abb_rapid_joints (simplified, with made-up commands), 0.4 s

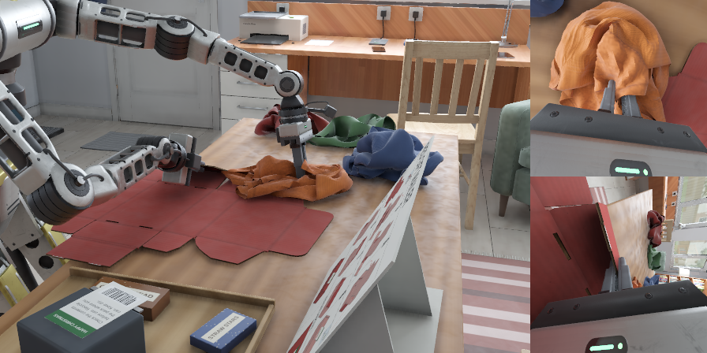R joints 35 8 -75 88 28 -28 -84, 394 198 40, 33 83 -45, 14 43 89, 2. L joints 80 13 -114 29 120 -58 -8, 640 182 34, 16 -20 -97, -31 -94 14, 13. Torso joints 416. Base. Camera 579 -1168 534, -2 93 -35, 100 2 1
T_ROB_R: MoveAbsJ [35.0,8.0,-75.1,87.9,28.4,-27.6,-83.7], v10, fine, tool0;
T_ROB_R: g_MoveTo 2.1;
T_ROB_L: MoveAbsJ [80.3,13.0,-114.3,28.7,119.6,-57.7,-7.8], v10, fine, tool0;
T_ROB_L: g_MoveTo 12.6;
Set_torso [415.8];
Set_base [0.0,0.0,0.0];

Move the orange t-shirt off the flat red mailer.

T_ROB_R: MoveAbsJ [35.8,8.0,-76.7,88.2,30.7,-27.5,-84.2], v30, fine, tool0;
T_ROB_R: g_MoveTo 0.0;
T_ROB_L: MoveAbsJ [80.9,14.2,-114.3,29.5,118.8,-55.7,-4.8], v40, fine, tool0;
T_ROB_L: g_MoveTo 6.3;
